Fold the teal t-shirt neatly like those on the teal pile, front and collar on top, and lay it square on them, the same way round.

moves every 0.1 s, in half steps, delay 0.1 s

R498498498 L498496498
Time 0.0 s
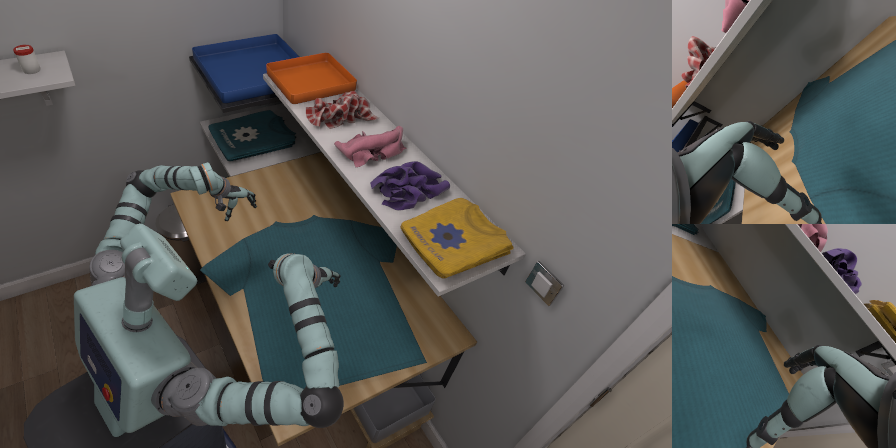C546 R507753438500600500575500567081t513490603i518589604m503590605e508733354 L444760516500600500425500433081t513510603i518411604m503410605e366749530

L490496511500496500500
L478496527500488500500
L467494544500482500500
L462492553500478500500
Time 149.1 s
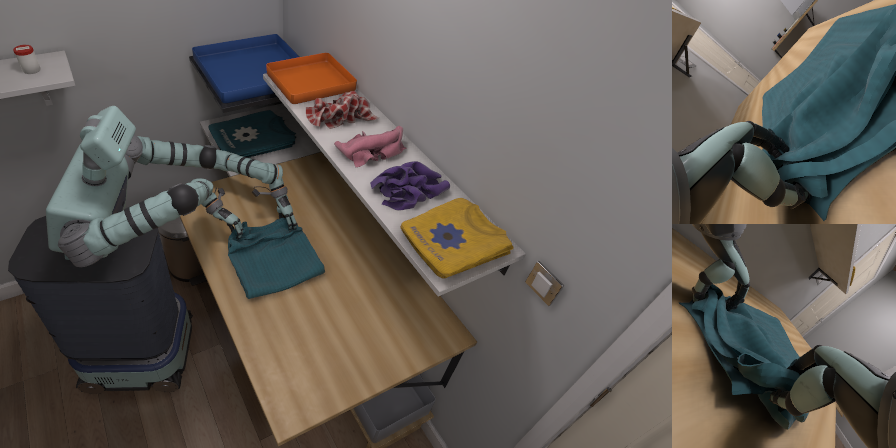C546 R433818545524595483578470445004t512533604i516550605m503549605e404739506 L476825568506599492438510578045t513490604i518432605m503432605e395792622

hold
hold
L496504497
L496506497m501499501
Li500500501
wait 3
Lt500498500i500502499m500501500
L499506496500500500500t501489499i500507499m500504499
L499506494498500498500t501481497i500512498m500507499
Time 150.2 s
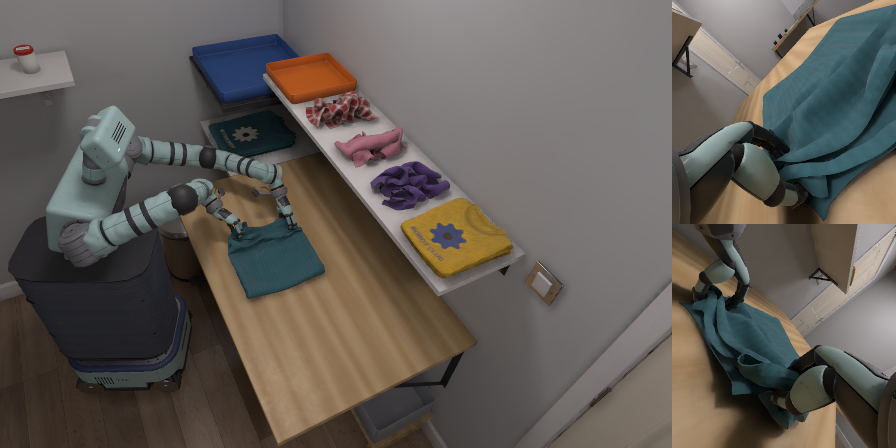C546 R433818545524595483578470445004t512533604i516550605m503549605e404740506 L476826567507599491438511577041t513488604i518434605m503433605e395793622

L497506493498500498500t501481497i500513498m500507499
L497506495498500498500t501489498
Lt500498500i500505499m500504500
Lt500504502i500502501m500502501
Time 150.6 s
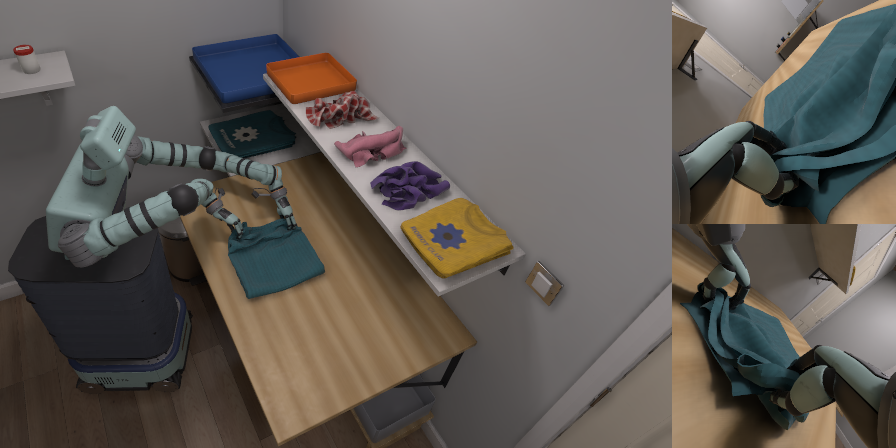C546 R433818545524595483578470445004t512533604i516550605m503549605e404740506 L476826566509599489438514577017t514471602i518443604m503440604e394794622

Lt499505502
hold
Lm500502501
hold
Lt500502501i500501500
L498506500500500502500t500504501i500499500m500501500
L498506500498500500500t500506500i500497500m500498500
L500506500498500498500t500507500i500496500m500497500
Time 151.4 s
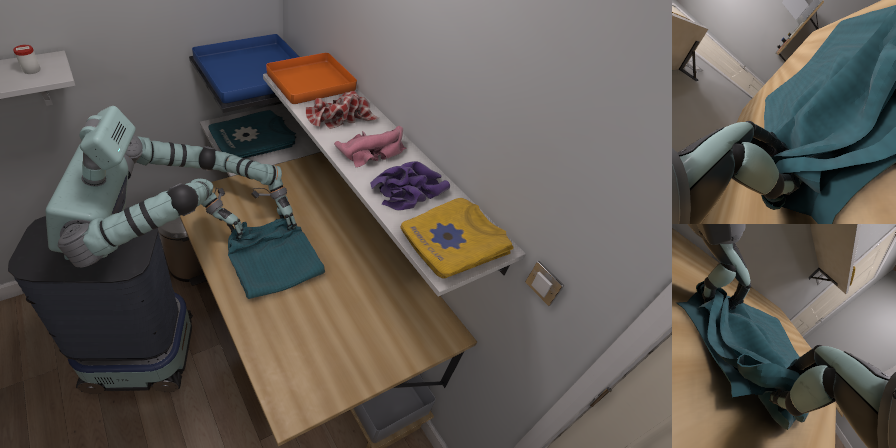C546 R433818545524595483578470445004t512533604i516550605m503549605e404740506 L476826566509599488438515577021t513476604i517443605m503442605e394794622

L500506500498502500500i500495500
Lt499507501m500497501
L498506498t499508501i500496501
Lt499509501i500496501m500497501
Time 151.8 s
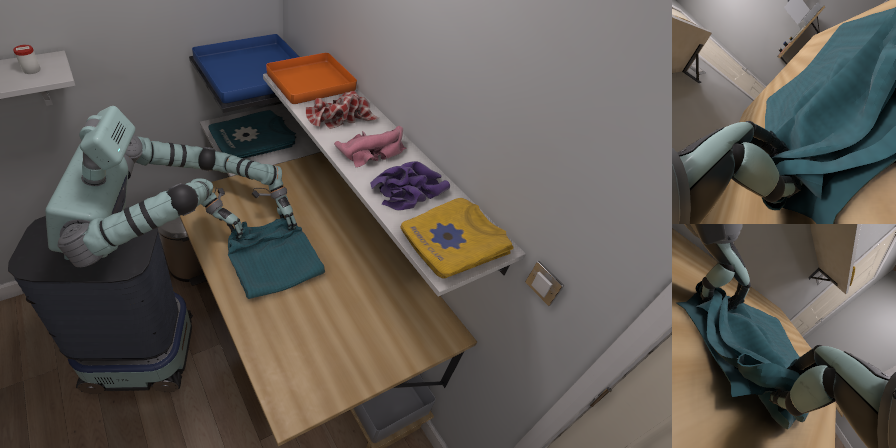C546 R433818545524595483578470445004t512533604i516550605m503549605e404740506 L477826566510599486439517577025t514478603i517441605m503440604e394795622

Lt499509501i501496501
Lt499510502
hold
Lt499510502
Lt499511501m500498501
hold
Lt499512501
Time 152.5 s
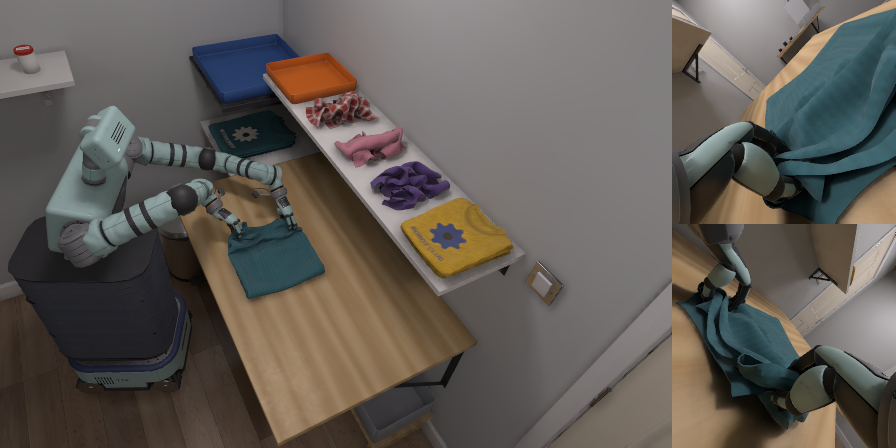C546 R433818545524595483578470445004t512533604i516550605m503549605e404740506 L477825566510599486439517577030t513481604i518438605m503438605e394794622

Li500498500
Lt499513501
hold
Li500499500
Lt499513500
hold
Lt499513500
Li499500501m501499501
Lt500500501i500502500m500501500
L498508502502498500500t500497500i500504500m500502500
L498504502511498508500t500499500i500500499m500499499
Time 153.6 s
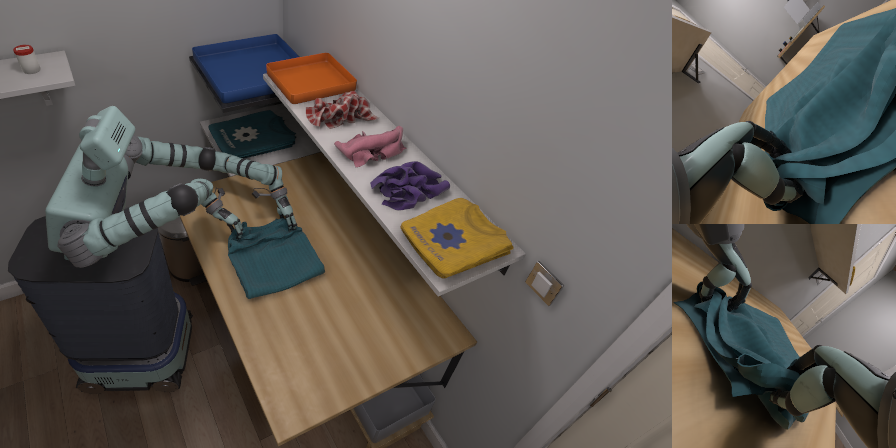C546 R433818545524595483578470445004t512533604i516550605m503549605e404740506 L477825566510599487439517577030t513482604i518439606m504439605e394794622

L500500500520500515500t500506500i500495500m500494500
L498498500517500510500t500510500i500491500m500491500
L495498503t500509500i500491500
L493500505504500503500i500492500m500493501
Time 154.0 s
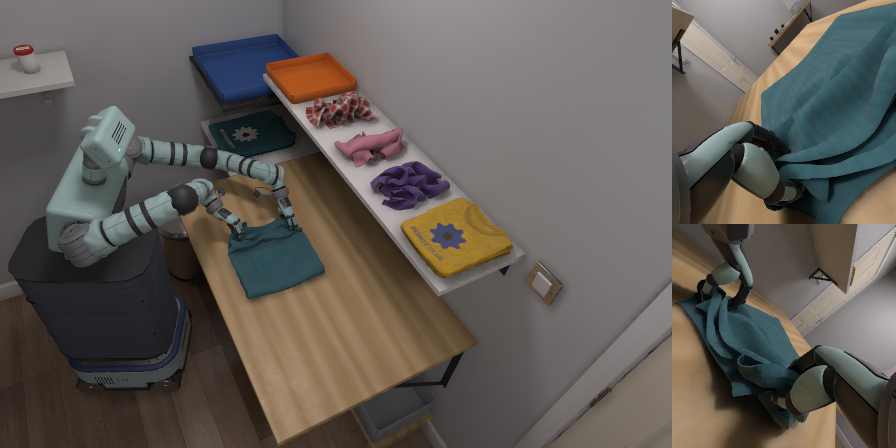C546 R433818545524595483578470445004t512533604i516550605m503549605e404740506 L476825567503600497437505578040t513487604i518435605m504434605e397790620

L493500503i500494500m500494501
L493500503i500495500
L493500503
hold
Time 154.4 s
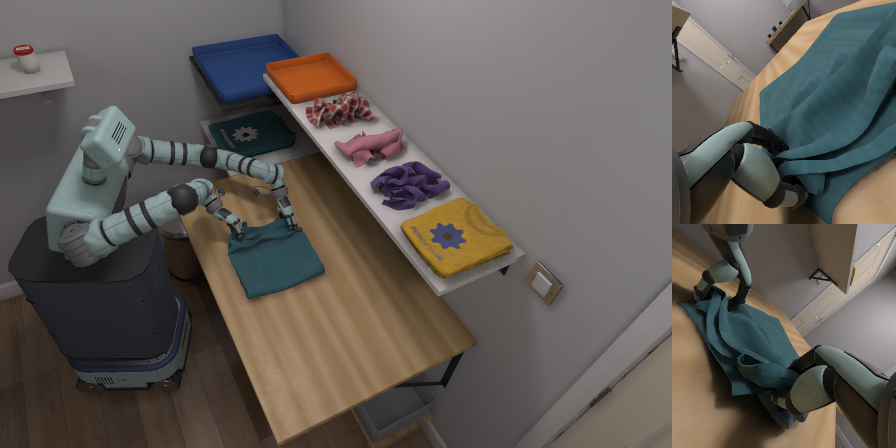C546 R433818545524595483578470445004t512533604i516550605m503549605e404739506 L476825568503600497437504578049t512490604i518429605m504429605e397790621

hold
Li499500500m499500500
hold
Lm500501500
Li500501501m500501501
L498502500m500502501
L498504500496500497500
L496506501491500493500i500501500
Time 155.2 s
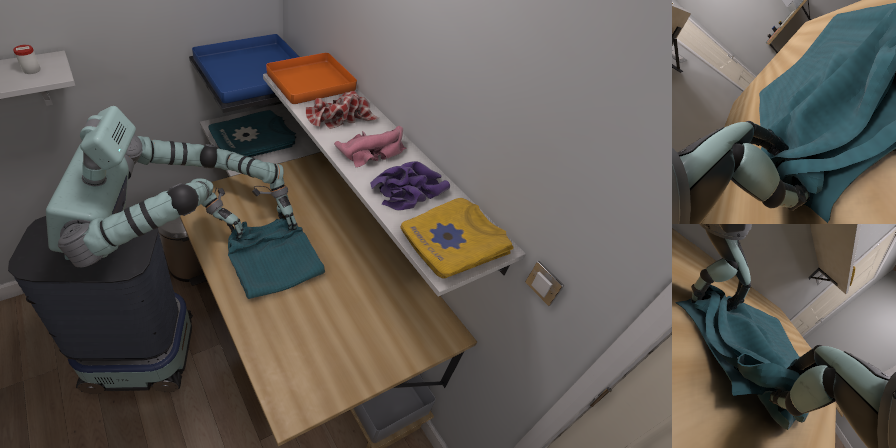C546 R433818545524595483578470445004t512533604i516550605m503549605e404739506 L475825568504600496438506578049t512491604i517429606m503429606e396791622

L496506501487498490500m500502500
L496504501487498490500
L496504499493500493500
L498506500t501500501
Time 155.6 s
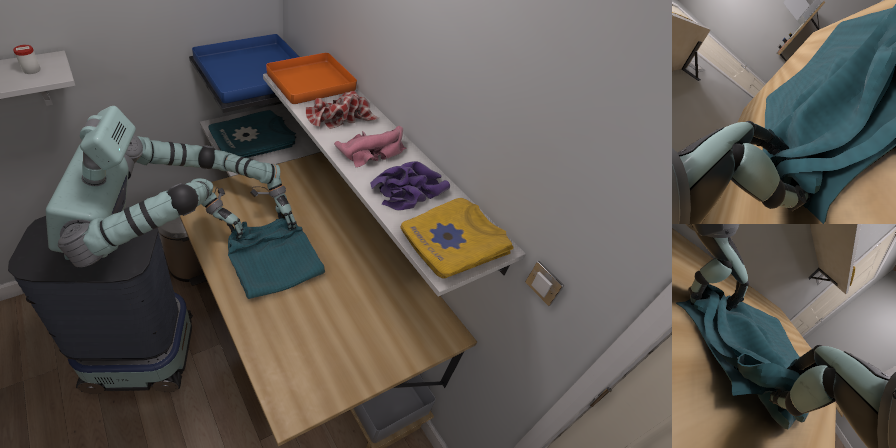C546 R433818545524595483578470445004t512533604i516550605m503549605e404740506 L475825568511599488438516577048t512491604i517430606m503430606e393795625

hold
hold
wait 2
L498506498t501501500
Lm501501499
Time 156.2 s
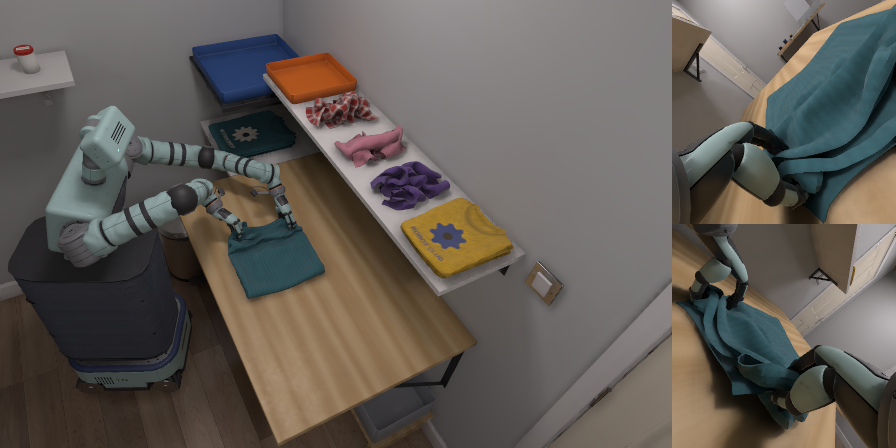C546 R433818545524595483578470445004t512533604i516550605m503549605e404740506 L475825568510599488438516577048t512491605i517430606m503430606e393795625

hold
L498506500
hold
Lt501497500i500502499m500503500
L500506498498500500500t500496500i500504499m499504500
L501504496496500497500
L501504494497502495500t501488499i500506500m500503500
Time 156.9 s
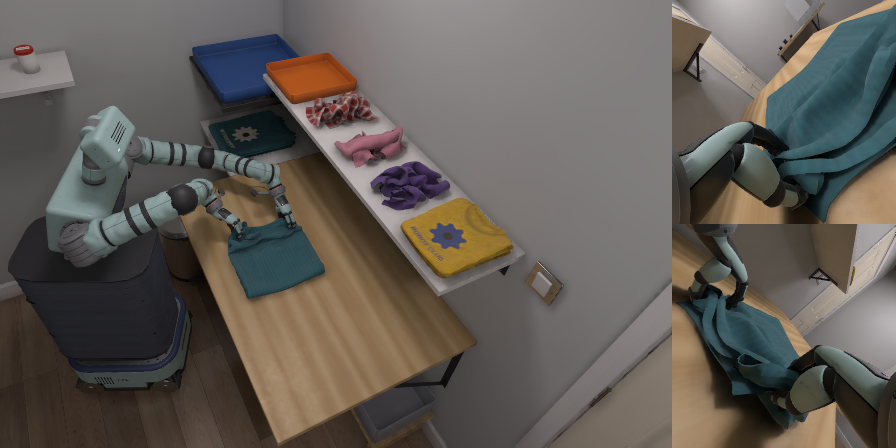C546 R433818545524595483578470445004t512533604i516550605m503549605e404740506 L475825568510599487438517577044t512490604i517433605m504434605e393795624

L501506494496502497500t502477496i500513498m500506499
L501504496496500497500t502472493i500517497m500509498
Lt501483496i500512498m500508499
Lt500496500i500505500
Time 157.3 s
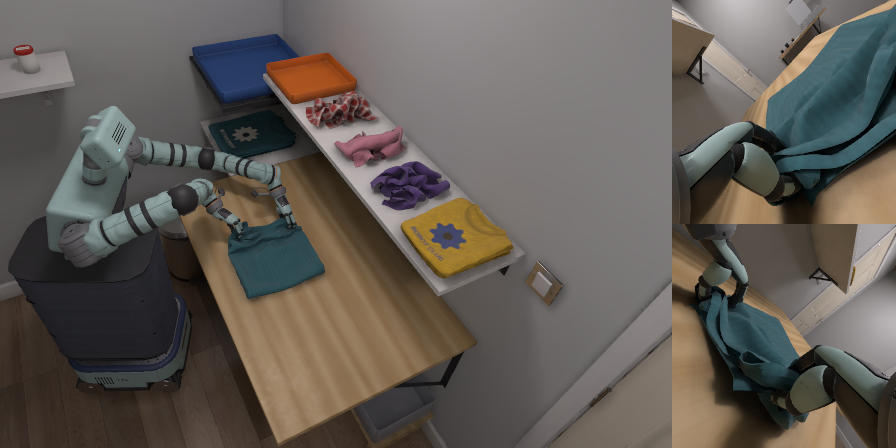C546 R433818545524595483578470445004t512533604i516550605m503549605e404740506 L476826567512598485439519577018t514471602i517443604m503439604e393796624

L496500499t500503502i500502500m500503501
Lt499504502i500501500
Lt499504501i500501500
Lt500503501
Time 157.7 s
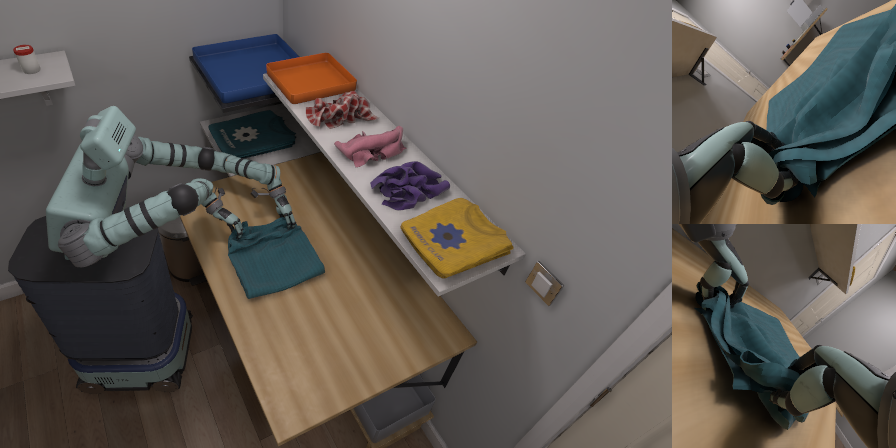C546 R433818545524595483578470445004t512533604i516550605m503549605e404739506 L476826567513598484439520576015t513471603i517445604m503442605e393796624

L498502498500500500500t500504501i500499501m500501500
L501502496498500500500t500506501i500496501m500499500
L501502494t499508502i500495501m500497501
L501502494498500498500t499508501i500495500
Lt499508501i500496500m500497501
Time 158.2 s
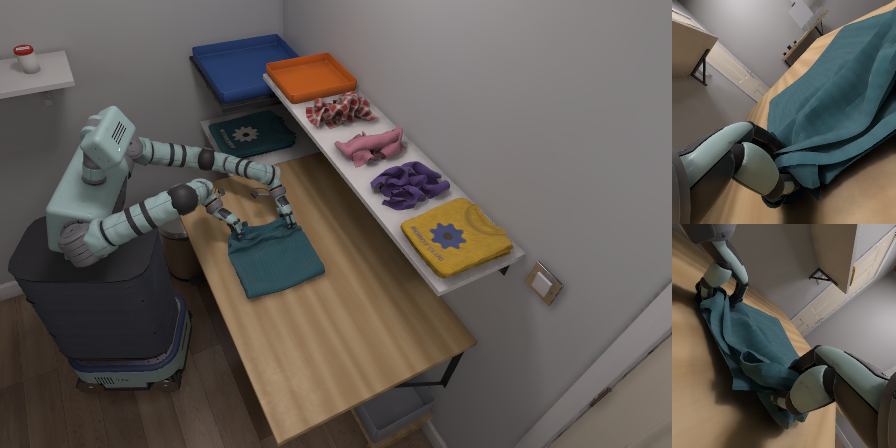C546 R433818545524595483578470445004t512533604i516550605m503549605e404739506 L476826567513598483439521576021t513476604i517443605m503442605e393796624

Lt500508500i501497500
Lt500508501i500499500m500498500
Lt500508501m500498500
Lt500508501
Lt500509501
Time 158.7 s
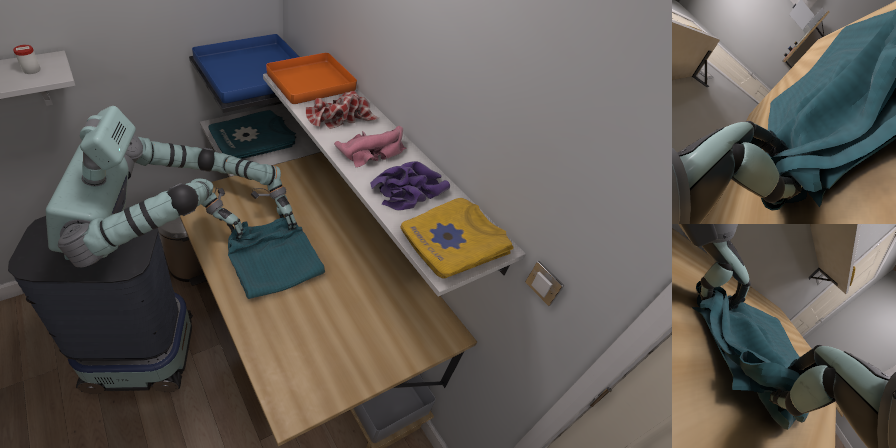C546 R433818545524595483578470445004t512533604i516550605m503549605e404740506 L477825566514597482439522576029t513480604i517439605m503439605e393796624

L498506500t500503501i500502500m500502500
L498506498498500498500t500499501i500504500m500505500
L498506498496500497500t500498501
L501508496495500495500t500497500i500504500m500505500
L503508492493500495500t500497500i500504500m500505500
L501508494495500495500t500497500i500504500m500505500
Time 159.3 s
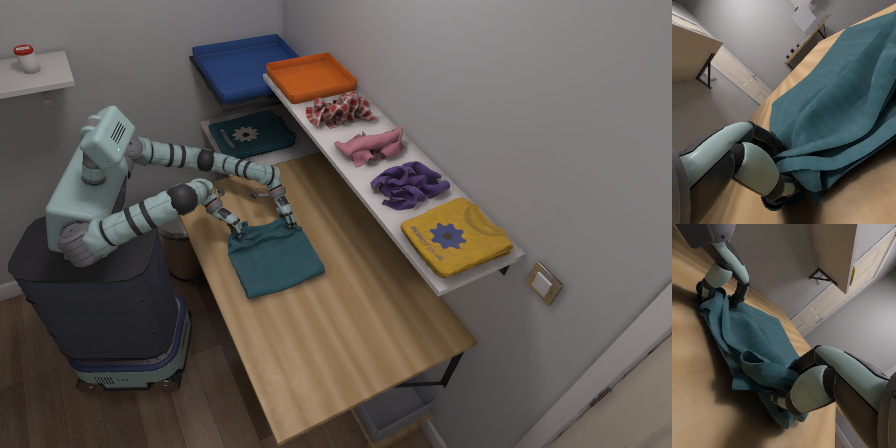C546 R433818545524595483578470445004t512533604i516550605m503549605e404740506 L477825566516597480440526575022t513477604i517443605m503443605e392798624

L501506494495500495500i500504500m500505500
L501506496495500495500t500499501i500504500m500506500
L501506496495500495500t500499501i500504500m500506500
L501506496497500495500t500498501i500505500m500507499
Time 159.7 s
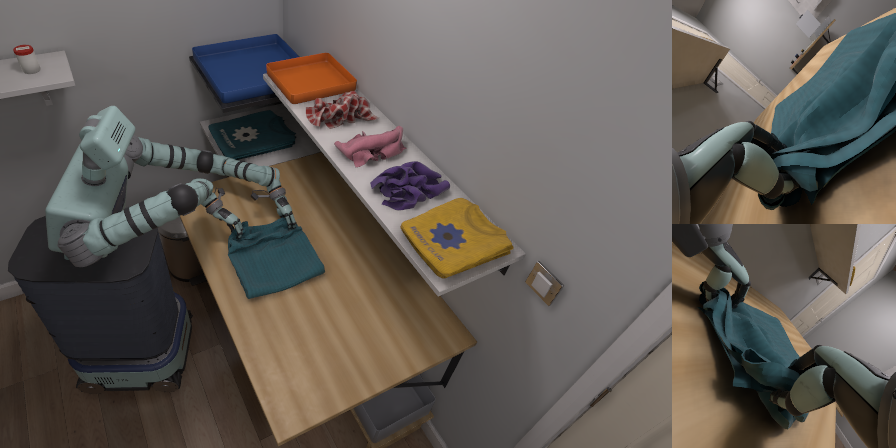C546 R433818545524595483578470445004t512533604i516550605m503549605e404740506 L478825565519595475441531574014t513474604i517447605m503447606e391800624

Lt500497500i500505500m500507499
Lt500495500i500506500m500503499
Lt500498500i500506500
Lt501500500i500508500
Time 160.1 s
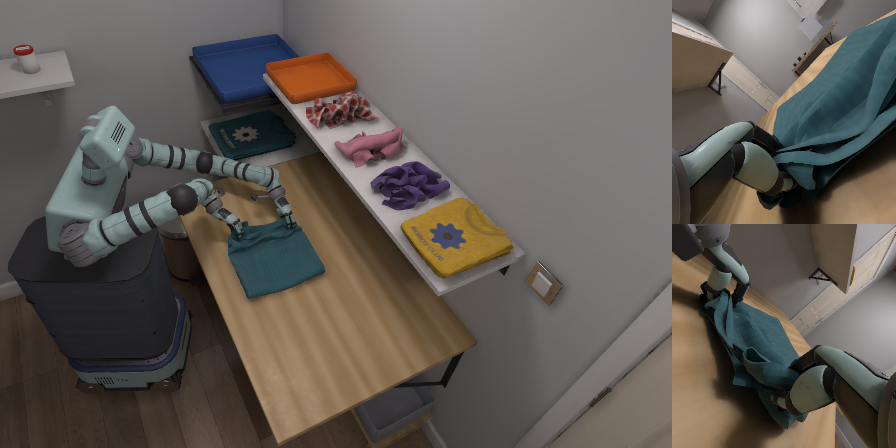C546 R433818545524595483578470445004t512533604i516550605m503549605e404740506 L478825565521594474441534574010t512473605i518451606m503450607e391800624

L498506498i500509499
Lt501493498m500504498
Lt502482494i499514494m501508497
Lt503472488i498520490m501511495
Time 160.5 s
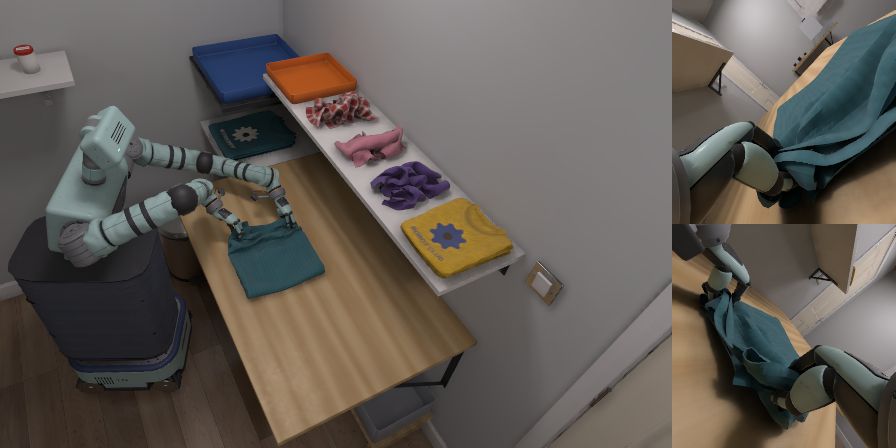C546 R433818545524595483578470445004t512533604i516550605m503549605e404740506 L478825565521594474441534574009t512474605i518454607m503450606e391800624

Lt504470486i497522489m501511495
Li497521489m500510495
R499492496 L498500498
R501486496 L498490498i498522489
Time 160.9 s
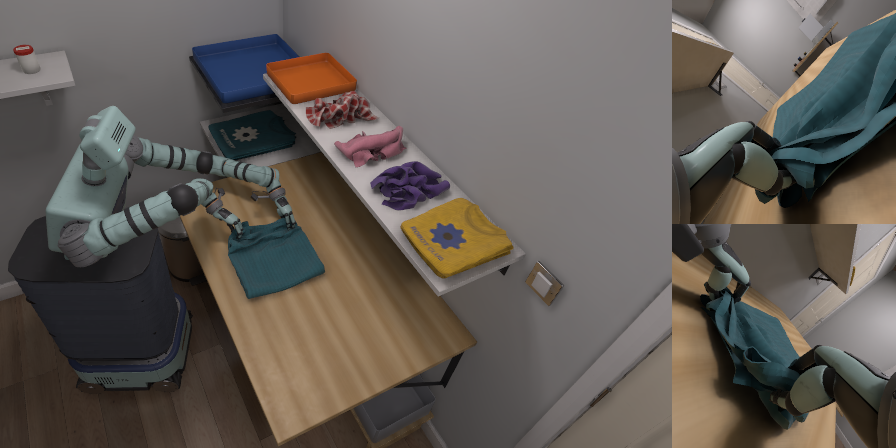C546 R433818545524595483578470445004t512533604i516550605m503549605e404739506 L478825565521594474441534573004t512470604i518455606m504453605e391800624

R501480494e504496488 L500480498t504472486
R501476494 L501470496m501509495
R501474492 L499464496500500500500
R499472494 L501460496
